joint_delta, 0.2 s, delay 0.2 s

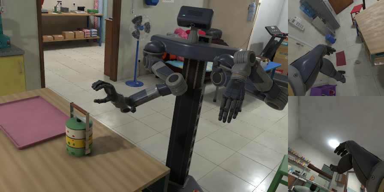R joints -47 81 127 104 73 -84 -143, 563 -265 268, 95 -31 0, 1 5 100, 45, tips 15 17 124, 21 77 125, 4 77 125, -13 77 122, -28 79 109. L joints 64 91 -50 101 77 -98 31, 478 304 314, 0 0 -100, -100 0 0, 96, tips 15 12 123, 21 -106 124, 4 -106 125, -13 -107 122, -28 -104 102. Torso joints 568. Base. Camera 1497 407 748, -84 -39 -38, -45 89 9

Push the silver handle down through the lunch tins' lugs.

done
